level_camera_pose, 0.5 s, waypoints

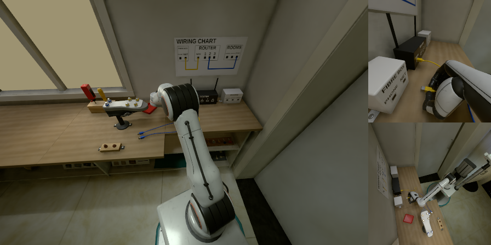R -22 646 771, 3 88 48, 100 -1 -5, 2, tips 25 50 154, 25 85 157, 9 62 103, -14 57 96, -31 56 82. Base. Camera 1424, 0 71 71, 100 0 0
R495661443503588548600499495002t500500500i500500500m500500500r500500500l500500500 B500500500

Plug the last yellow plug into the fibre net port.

R494662443503587548600499495000t500505498i501494497m500500496r500500497l502501498
